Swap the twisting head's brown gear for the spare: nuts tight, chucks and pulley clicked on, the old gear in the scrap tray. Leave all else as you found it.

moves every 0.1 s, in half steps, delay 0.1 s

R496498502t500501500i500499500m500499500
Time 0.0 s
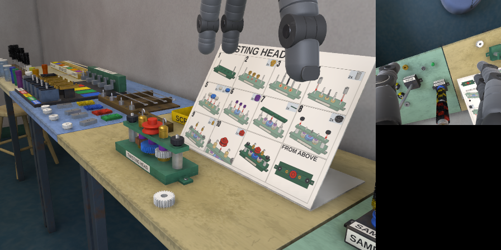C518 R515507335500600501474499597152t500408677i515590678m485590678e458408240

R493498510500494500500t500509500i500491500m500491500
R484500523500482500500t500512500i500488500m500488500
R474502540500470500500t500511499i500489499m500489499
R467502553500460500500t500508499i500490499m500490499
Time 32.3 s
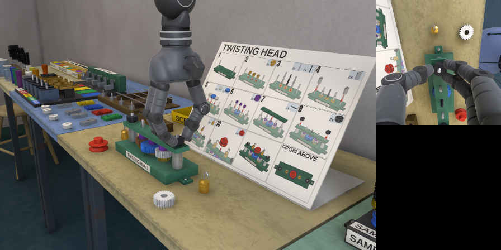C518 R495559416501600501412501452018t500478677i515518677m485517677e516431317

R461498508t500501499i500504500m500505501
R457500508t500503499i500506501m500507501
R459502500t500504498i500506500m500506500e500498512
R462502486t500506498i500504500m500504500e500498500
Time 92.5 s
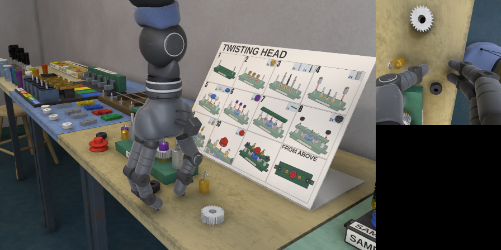C518 R490578390500600500420500440037t500469676i515529678m485529678e521442298

R501462498e486476485
R513446493e481472464
R529444482e480476445
R549454470
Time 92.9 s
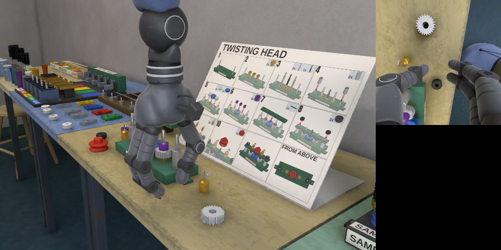C518 R492570389501600500420501440037t500469676i515529678m485529678e518437295

R560476463
R555510464
R544534472
R525548484e514532492
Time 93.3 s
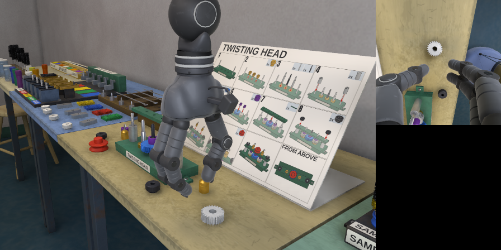C518 R504568381500600500420500440037t500469676i515529678m485529678e516438283

R510548494e516528504
R500534500e512522507
R497522501e510518503
R496510500
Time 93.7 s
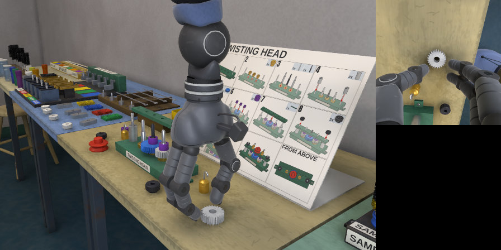C518 R507577380501600500420500440037t500469676i515529678m485529678e518443283

hold
hold
hold
R499482502
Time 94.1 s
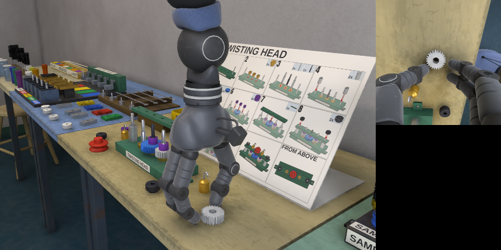C518 R507578380501600500420501440037t500469676i515529678m485529678e519444283

R499468502
R504460498
R508464493499500502500
R518482489
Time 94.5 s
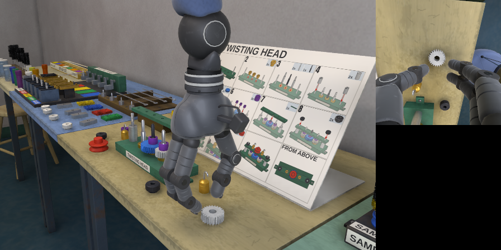C518 R507572379501600500420501440037t500469676i515529678m485529678e517442281

R521504487
R518522489500500500500e505516487
R508530493e507518495
R501526498
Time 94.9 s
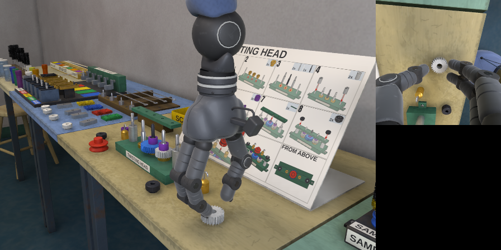C518 R512574377500600500420500440037t500469676i515529678m485529678e517443278

R497518501
R497506501
hold
hold
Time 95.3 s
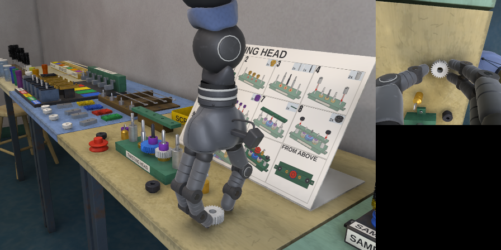C518 R512578377500600500420500440037t500469676i515529678m485529678e518445279

hold
Rt500504500i500496500m500495500
R497498501t500510500i500495500
Rt500505500i500495500m500495500
Rt500505500i500495500m500495500
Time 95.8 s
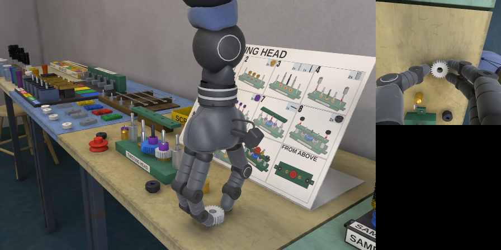C518 R512578377500600500420500440031t500473677i515526678m485526678e518445279

Rt500502499i500498499m500498499
Rt500507497i500496498m500495498
Rt500512496i500493497m500492497
Rt500513496i500492498m500491497
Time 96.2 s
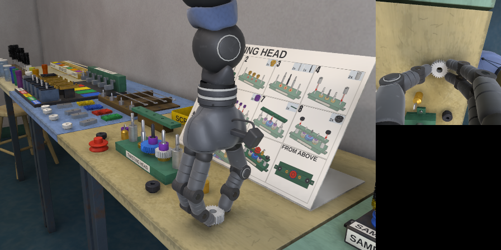C518 R512578377500600500420500440027t500475677i515524678m485525678e518445279

R497494501t500512496i500492498
R497480501t500511496m500491497
R496464502
R491446511
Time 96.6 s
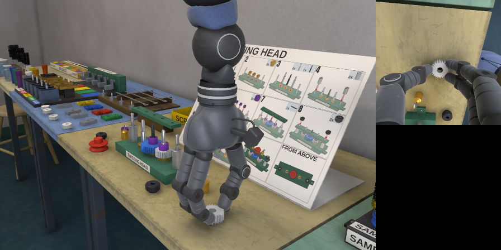C518 R512577377500600500420500440025t500477676i515524678m485524678e518445279

R485434526500502500500e485464510
R472430549500504500500e486454533
R462434568500506500500e491456557
R453442584500506500500e494462575
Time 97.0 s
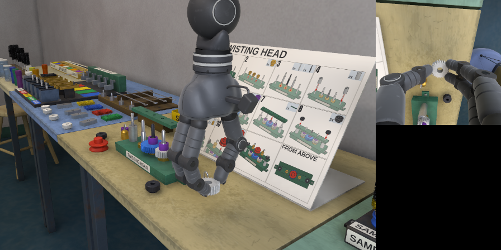C518 R509564382500600500419500441025t500477676i515524678m485524678e515437281

R449454591500506500500e496466585
R447466594500506500500e496474592
R446472596502508501500e498480593
R445478598502508501500e497486595
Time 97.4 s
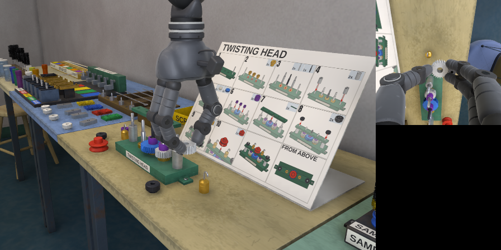C518 R499554400501600500417500445025t500477676i515524678m485524678e513428300

R445482598500508500500e496488597
R445488598500508500500e491494601
R445492598502506501500e491498598
R447498594502506501500e491504594
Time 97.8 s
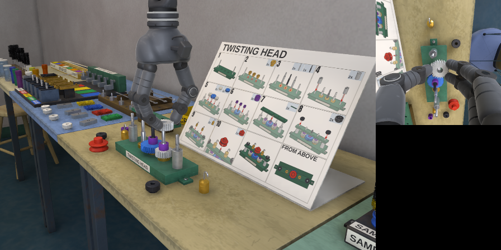C518 R487551421500600499413500450025t500477676i515524678m485524678e511424322

R451502587502506501500e490506591
R458504575502506501500
R467506559503504499500
R477510540
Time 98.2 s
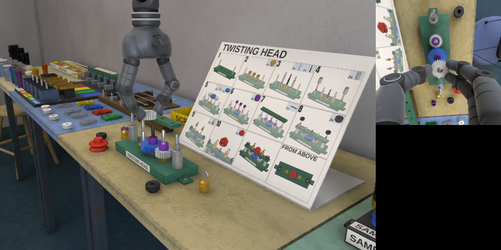C518 R477551439499600500411499454025t500477676i515524678m485524678e508424342

R484510523500502500500
R491504511
hold
R497498501503500499500
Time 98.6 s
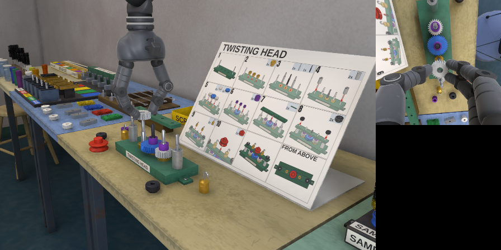C518 R474554445500600499410499455025t500477676i515524678m485524678e507426349

hold
hold
hold
R497502501
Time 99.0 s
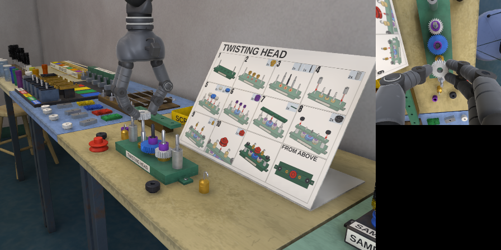C518 R474554445500600501410500455025t500477676i515524678m485524678e508427348

R497506501
R497510501
R499510502
R497510501
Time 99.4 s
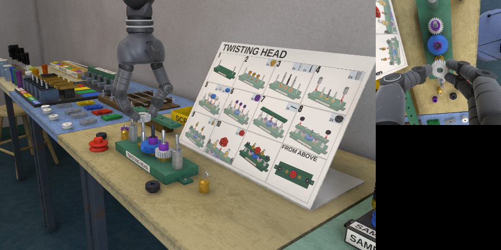C518 R474555445500600501410500455025t500477676i515524678m485524678e508427349

R498508499
R498508499
R497508501
R497510501
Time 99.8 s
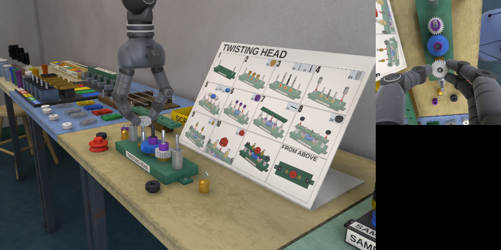C518 R474558445500600501410500455025t500477676i515524678m485524678e509429349

R497510501
R497510501e500504504
R497510501
R497508501
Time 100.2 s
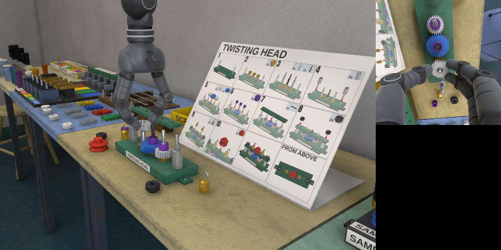C518 R474560445500600501410500456025t500477676i515524678m485524678e509430350

R497508501
R497508501
R497510501
R497510501
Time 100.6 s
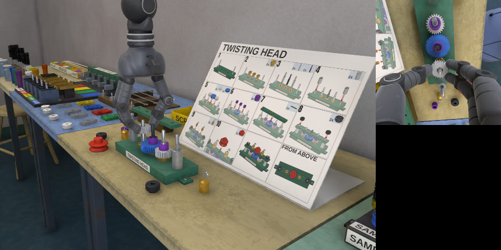C518 R474563445500600501410500456025t500477676i515524678m485524678e510431351

R497510501
R497508501
R497508501
R497508501
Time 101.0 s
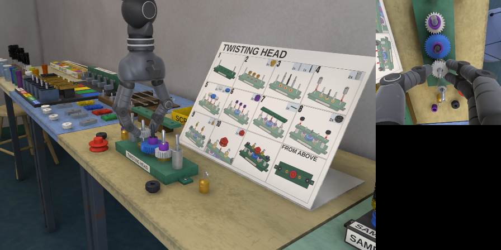C518 R474565445500600501410500456025t500477676i515524678m485524678e510433352

R498510499
R498510499
R497508501
R497508501
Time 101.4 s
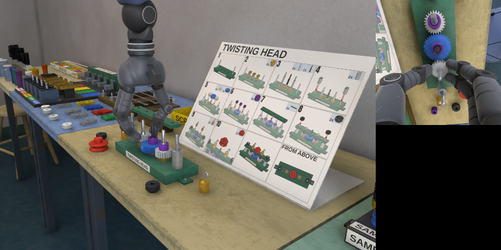C518 R474567445500600501410500456025t500477676i515524678m485524678e511434352

R497510501
R498510499
R499510502
R499508502
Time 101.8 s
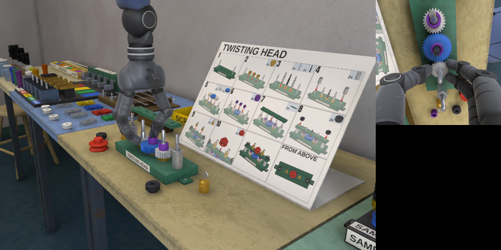C518 R474570445500600501410500456025t500477676i515524678m485524678e512436353

R497498501
hold
hold
hold
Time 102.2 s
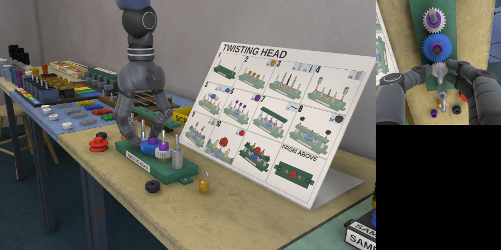C518 R474570445500600501410500456025t500477676i515524678m485524678e512436353

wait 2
R500496500t500509497i500493498m500492498
Rt500504499i500497499m500497499
R497494501t500499500i500501500m500501500
R497492501t500498500i500502500m500502500
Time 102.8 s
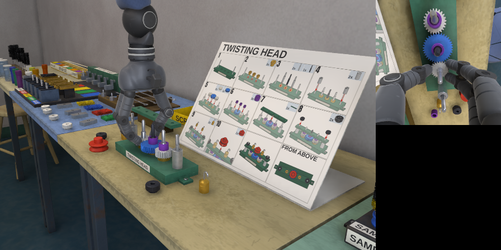C518 R474570445500600501410500456026t500476676i515525678m485525678e512436353

R497478501498500499500t500497500i500503500m500503500
R496460502t500497500i500503500m500503500
R491442511500498500500t500497500i500502500m500502500
R487432523t500497500
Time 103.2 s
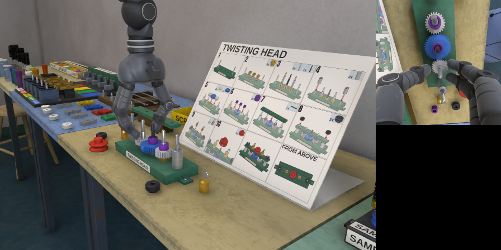C518 R474564445500600500410500455033t500473676i515528678m485528678e511434352

R478432543500496500500e467462522
R468442565498492499500
R459464585498488499500
R455490596500488500500
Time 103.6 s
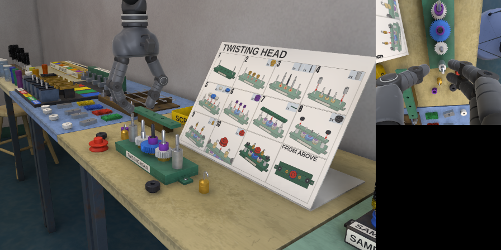C518 R469551456500600500413500451035t500470676i515528678m485528678e504426357

R454512598500488500500e461514597
R456528594500488500500e459520596
R458542587501490498500
R465550574503492499500
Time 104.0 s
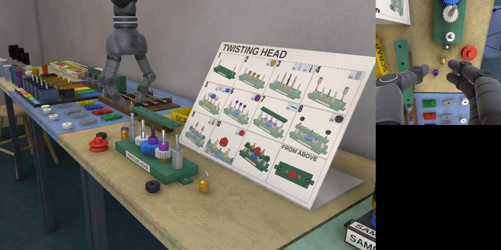C518 R460555476500600499417499444036t500470676i515528678m485528678e495427377

R474550554503492499500
R483548534
R489538519
R495526509
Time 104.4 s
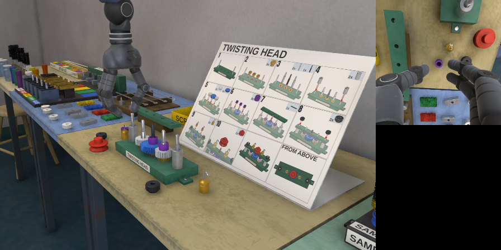C518 R455566486500600499420500440036t500470676i515528678m485528678e491435390

R497512501
R498502499500498500500
R498498499
hold
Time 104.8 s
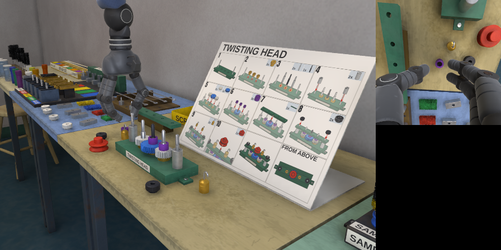C518 R455568487500600500420500440036t500470676i515528678m485528678e491438392

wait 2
R498498499
hold
R498498499
hold
R498498499
hold
R498506499t500501500m500499500
R497520501t500504499i500497499m500497499
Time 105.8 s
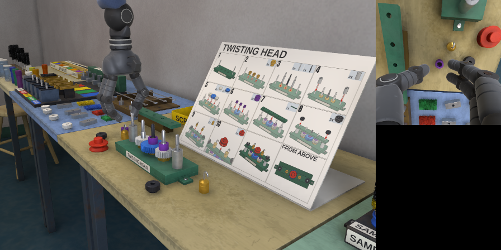C518 R455568487500600500420500440036t500470676i515528678m485528678e491438392

R497532501t500503500i500497500m500497500e505520512
R499538502t500502500i500498500m500498500e505522512
R500534500t500506498i500495499m500495499
R498524499503500499500t500501500i500499500m500499500
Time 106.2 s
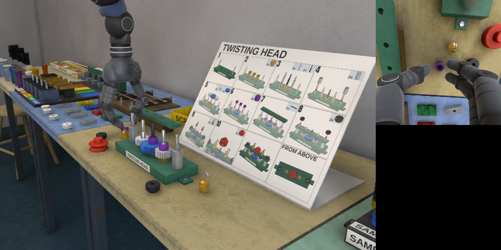C518 R455574487500600499420500440030t500473676i515526678m485526678e492441394

R498510499t500504499i500497499m500497499
R498502499t500499502i500500501m500500501
Rt500502500i500498500m500498500
Rt500498501i500500501m500500501
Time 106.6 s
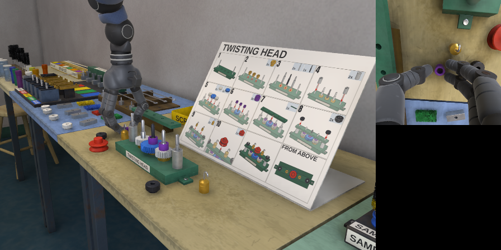C518 R455578487500600501420500440025t500476676i515523678m485523678e493443395

hold
Rt500504500i500493500m500493500
R497498501t500510500i500490500m500490500
Rt500503499i500498499m500498499
Rt500499500i500498500m500499500
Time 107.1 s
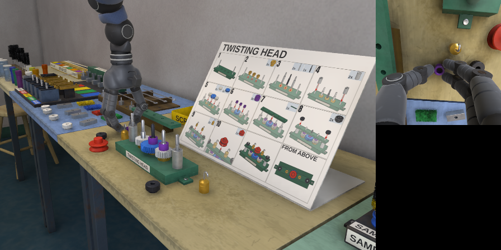C518 R455578487500600501420500440014t500481677i515517678m485518678e493443395

Rt500502499i500499499m500497499
Rt500507499i500495499m500494499
Rt500509498i500494499m500493498
Rt500507498i500495499
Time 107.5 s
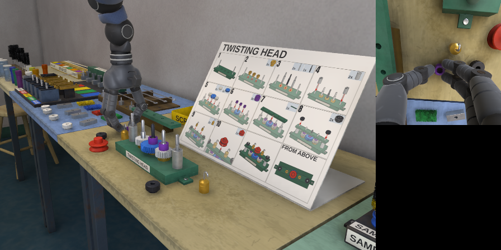C518 R455578487500600501420500440012t500482676i515516677m485517678e493443395

R499490502
R500476500
R500458496
R503444486
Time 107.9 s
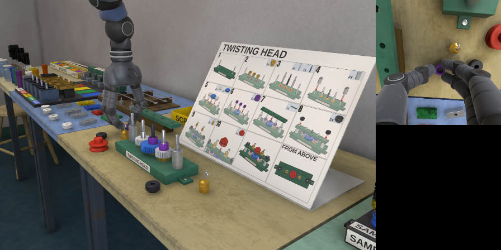C518 R455575487500600501420500440011t500482676i515515678m485517678e493442394

R511434472
R519430454e511454444
R526432437e516452431
R532438424497502501500t500507497i500495498m500493497e522458421
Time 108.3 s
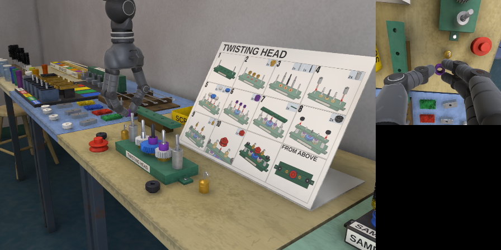C518 R459561480500600501420501440011t500482676i515515678m485517678e494434385

R536448417t500508497m500492497e528466415
R539458412t500509497i500494498e530472411
R539470412e530478411
R536482417
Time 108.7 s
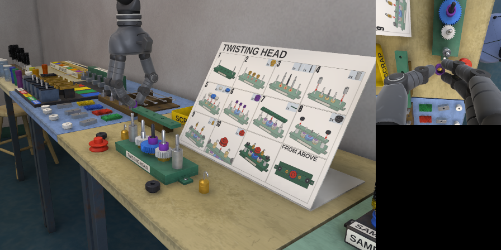C518 R467551462500600501420501440011t500483676i515515677m485517678e499425366

R531492428
R525504443t500507497i500495498m500493498
R516512459t500506497i500496498m500494498
R508516477t500505498i500496499
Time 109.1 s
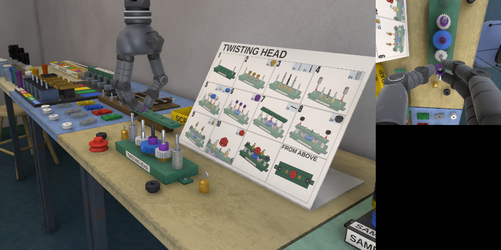C518 R473551447500600500420500440011t500483676i515515677m485517678e505424351

R502514492
R498506499
R497500501498500499500
hold
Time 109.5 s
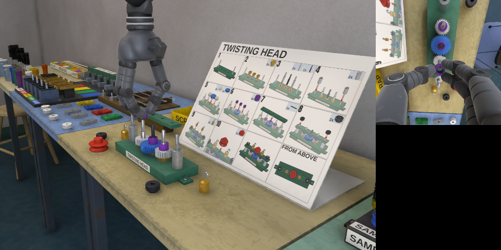C518 R474554445500600500420500440011t500482676i515515678m485517678e507425349

hold
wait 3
R496498502
hold
hold
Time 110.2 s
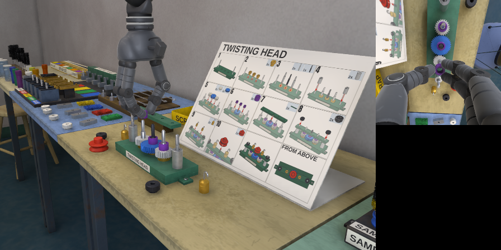C518 R474554445500600499420500440011t500482676i515515678m485517678e506425349

hold
R498500499
R498504499
R497508498
R496510500e503504502
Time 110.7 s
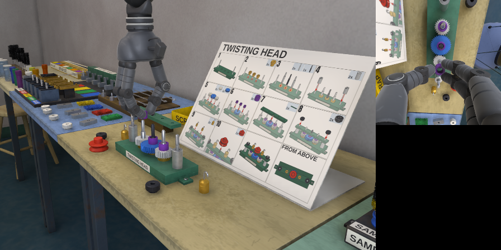C518 R474554445500600499420500440011t500482676i515515678m485517678e506426350

R497510501
R497508501
R497508501
R497508501
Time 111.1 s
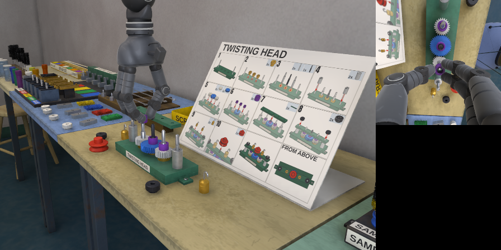C518 R474557445500600499420500440011t500482676i515515678m485517678e507426350

R497510501
R497510501
R497510501
R497508501
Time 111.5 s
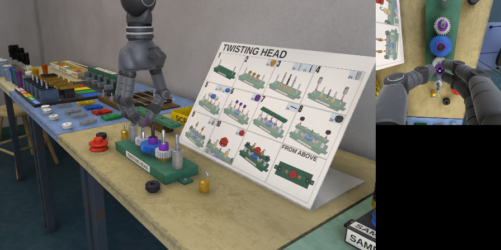C518 R474559445500600499420500440011t500482676i515515678m485517678e507428351

R497508501
R497508501
R497510501
R499510502
